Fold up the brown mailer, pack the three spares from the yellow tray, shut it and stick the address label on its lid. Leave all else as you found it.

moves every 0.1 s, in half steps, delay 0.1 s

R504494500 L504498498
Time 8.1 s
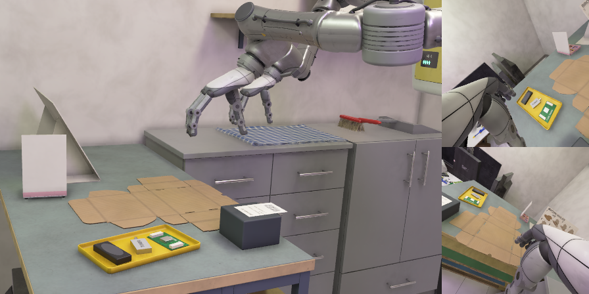C513 R530571674500600500405500469104t509490633i525612635m507613635r489613631e601461726 L502556551500600500595500531104t509510633i525388635m506387635r489387631e576498486

Li499500500m500502500
Li497500500m499521498r499511501
L503498499i494500500m498547484r499545493
Li493500500m500559458r500564468
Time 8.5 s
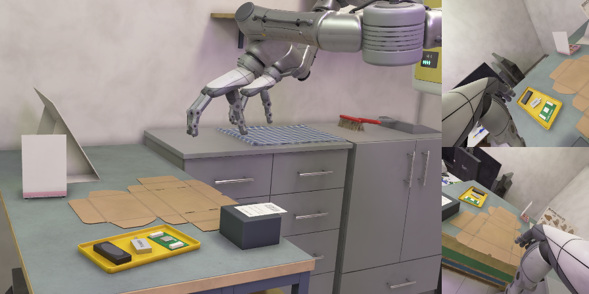C513 R530571674500600500405500469104t509490633i525612635m507613635r489613631e601461726 L502556551500600500595500531095t509510633i522388635m505410632r488403632e576498486

Lm501543454r501555443
Li497500500m502519466r502526449
hold
Lm500501493
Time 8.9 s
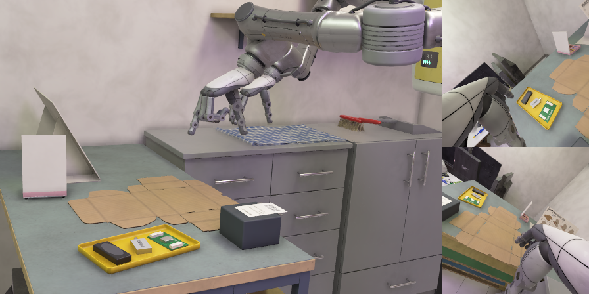C513 R530571674500600500405500469104t509490633i525612635m507613635r489613631e601461726 L502556551500600500595500531073t509510633i517388635m506453586r489457576e576498487

Lm500500495r500500497
Ri499500500m500498500
Ri497500500m499479498r500489501
Ri494500500m498453484r499455493
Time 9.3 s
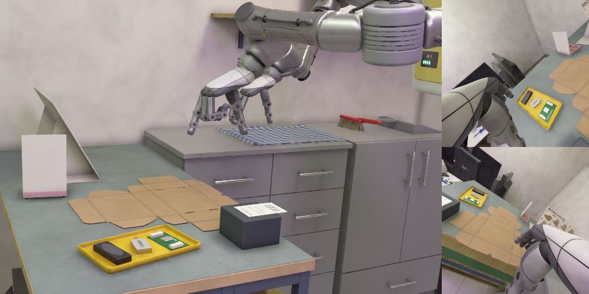C513 R530571674500600500405500469104t509490633i524612635m507611635r489613631e601461726 L502556551500600500595500531073t509510633i516388634m506453581r489457571e576498487

Ri493500499m500441458r499436468
Rm501457454r500445443
Rm502481466r501474448
Rr501494475
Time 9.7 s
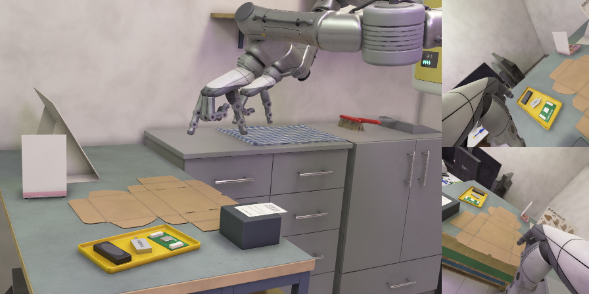C513 R530571674500600500405500469074t509490633i517612634m506549592r488544589e601461726 L502556551500600500595500531073t509510633i516388634m506453581r489457571e576498487

Rm500499493r501499493
Rm500500495r501501497
hold
R503494502r500501498
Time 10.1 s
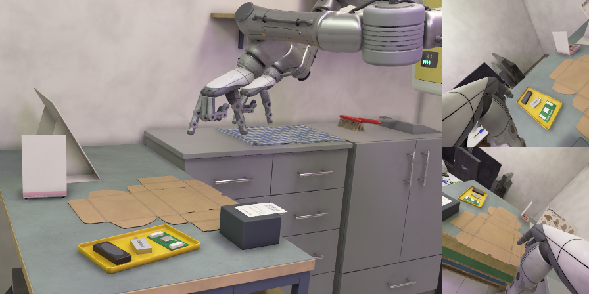C513 R530571674500600500405500469074t509490633i517612634m506547581r489543572e601461726 L502556551500600500595500531073t509510633i516388634m506453581r489457571e576498487

R495492509501502503500
R485488517503502507500
R474486524505504508500e507514507
R465484530506506509500e511522509
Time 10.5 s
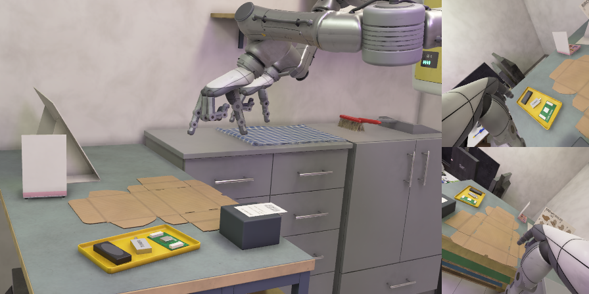C513 R526570677497600501404498471074t509490633i517612634m507547581r489543571e602462727 L502556551500600500595500531073t509510633i516388634m506453581r489457571e576498487

R458484535506508509500e510528511
R452484541508508510500e507534511
R445484544510508511500e504542509
R443486543508508510500e503550511
